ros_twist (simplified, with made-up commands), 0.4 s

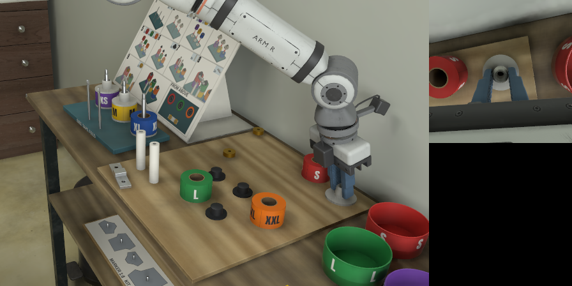R 692 -480 852, 30 -3 -95, -10 -100 0, 23. Camera 41 -984 1319, 51 73 -45, 84 -54 7

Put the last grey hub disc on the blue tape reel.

twist: {linear: {x: 0.002, y: -0.001, z: 0.019}, angular: {x: 0.00, y: 0.00, z: 0.00}}
gripper: {position: 0.017}
